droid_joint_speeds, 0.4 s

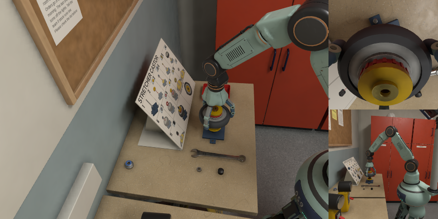R joints 50 26 108 6 42 -163, 305 -362 101, 1 -1 -100, -33 95 -1, 116, tips 0 -64 147, 57 34 147, -58 35 147. Torso joints 308. Base. Camera 522 332 886, -2 -70 -71, -98 14 -11

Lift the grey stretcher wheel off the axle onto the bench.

[0.05, -0.22, -0.12, -0.03, 0.34, 0.19, 0.29, 0.000, 0.000, 0.000, 0.000, 0.000, 0.000, 0.000, 0.000, 0.000, -0.001, 0.000, 0.000, 0.000]
